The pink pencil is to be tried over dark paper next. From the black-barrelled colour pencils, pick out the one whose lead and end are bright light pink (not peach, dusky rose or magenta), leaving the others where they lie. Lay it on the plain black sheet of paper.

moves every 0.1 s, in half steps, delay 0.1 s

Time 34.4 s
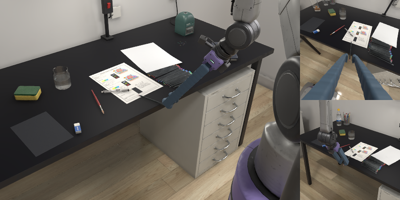C535 R521682509453582532557500582024e570487468

R500500500502500500497
R498506502
R495512503500498500500
R493516505
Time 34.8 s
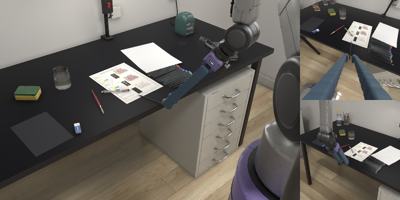C535 R520684509453582533556500583021e570489469

R493518505
R491518506
R491514506
R493510505
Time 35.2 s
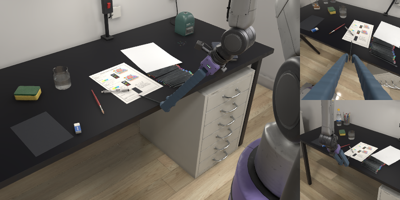C535 R518688510452582532556500583021e568493472

R496504501
R498502502
hold
hold
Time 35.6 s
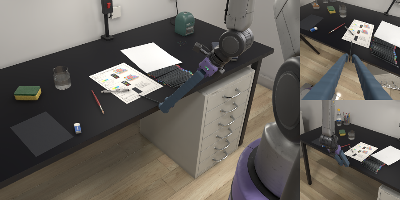C535 R517690511452582532556500583021e567495473

hold
R500498498500500500479
hold
hold
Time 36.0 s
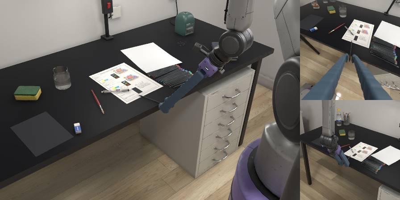C535 R517690511452582532556500583012e567495473

R500496500
hold
hold
hold
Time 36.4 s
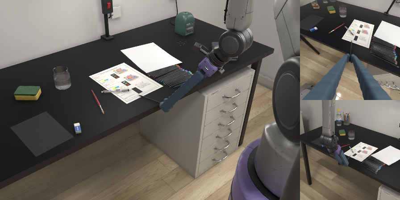C535 R517690511453582532556500583005e567495473

hold
hold
hold
R500492498
